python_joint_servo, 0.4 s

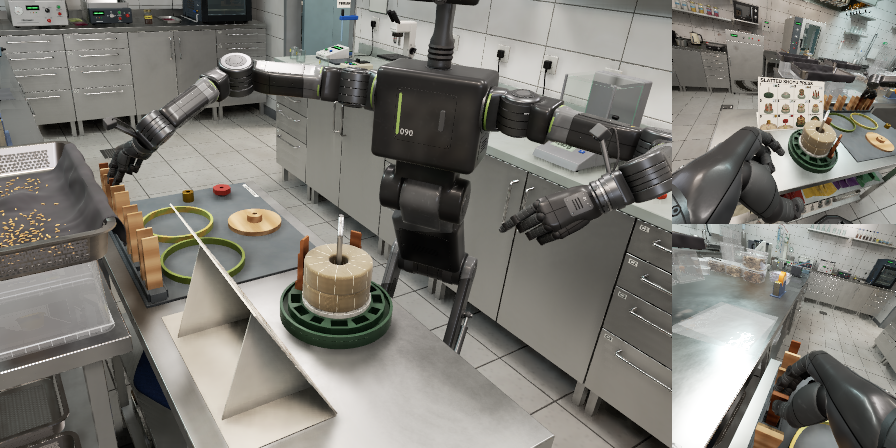R joints 101 69 -120 69 54 -80 141, 448 -707 153, 33 -27 -90, -56 -83 4, 5, tips 15 35 125, 24 55 126, 7 55 126, -10 40 66, -22 39 59. L joints 82 75 -75 86 138 -72 -8, 431 316 293, -35 -62 -71, -87 49 0, 43, tips 15 -7 124, 15 -86 125, 6 -44 74, -10 -40 66, -22 -39 59. Torso joints 370. Base. Camera 1427 405 741, -81 -38 -45, -45 89 5
right.servo_j([1.760, 1.213, -2.099, 1.200, 0.951, -1.391, 2.455])
right.gripper.move(0.005)
right.move_thumb(0.015, 0.035, 0.125)
right.move_index(0.024, 0.055, 0.126)
right.move_middle(0.007, 0.055, 0.126)
right.move_ring(-0.010, 0.040, 0.066)
right.move_little(-0.022, 0.039, 0.059)
left.servo_j([1.438, 1.310, -1.309, 1.509, 2.402, -1.249, -0.140])
left.gripper.move(0.043)
left.move_thumb(0.015, -0.007, 0.124)
left.move_index(0.015, -0.086, 0.125)
left.move_middle(0.006, -0.044, 0.074)
left.move_ring(-0.010, -0.040, 0.066)
left.move_little(-0.022, -0.039, 0.059)
torso.move(0.370)
base.move(0.000, 0.000, 0.000)

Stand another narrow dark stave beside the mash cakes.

right.servo_j([1.907, 1.358, -2.037, 1.491, 0.877, -1.587, 2.403])
right.gripper.move(0.000)
right.move_thumb(0.017, 0.059, 0.115)
right.move_index(0.021, 0.044, 0.122)
right.move_middle(0.006, 0.046, 0.121)
right.move_ring(-0.010, 0.040, 0.060)
right.move_little(-0.020, 0.039, 0.055)
left.move_little(-0.021, -0.039, 0.059)
